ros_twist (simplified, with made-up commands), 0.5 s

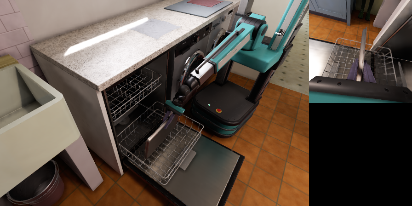R 783 -50 447, 63 2 -78, 17 -98 11, 18. Camera 1312 440 1333, -49 -54 -69, -74 67 0

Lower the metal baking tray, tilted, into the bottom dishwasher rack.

twist: {linear: {x: 0.002, y: -0.006, z: -0.051}, angular: {x: 0.01, y: 0.00, z: 0.00}}
gripper: {position: 0.000}
